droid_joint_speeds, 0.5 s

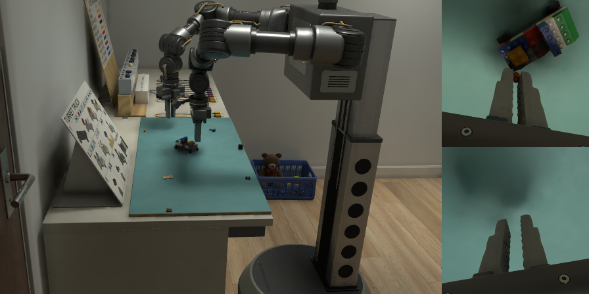R joints 93 30 -117 86 -64 4 23, 565 -274 69, 0 0 -100, -83 -56 0, 14. L joints 93 -5 -116 88 -64 4 5, 473 -13 65, 0 0 -100, 3 -100 0, 7. Torso joints 761. Base. Camera 610 1609 668, -13 -92 -36, -99 12 4

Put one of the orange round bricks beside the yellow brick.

[0.00, 0.00, 0.00, 0.00, 0.00, 0.00, 0.00, 0.88, -0.03, -0.01, -0.02, -0.03, 0.02, -0.02, -0.02, 1.00, 0.000, 0.000, 0.000, 0.000]
